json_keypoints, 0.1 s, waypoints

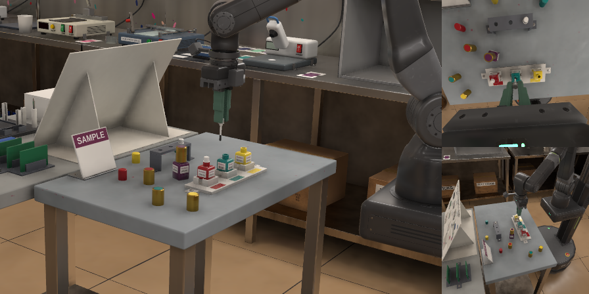R 503 162 945, 1 0 -100, -6 -100 0, 11. Base. Camera -338 1556 1330, 50 -82 -27, -85 -52 4
{"arm": {"points": [501.7, 162.9, 1064.9, 503.7, 177.7, 944.8, 501.9, 147.2, 944.9]}, "base": [0.0, 0.0, 0.000]}

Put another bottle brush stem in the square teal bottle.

{"arm": {"points": [485.7, 162.9, 1046.5, 486.3, 173.1, 926.5, 485.0, 153.1, 926.5]}, "base": [-0.3, -0.3, 0.000]}
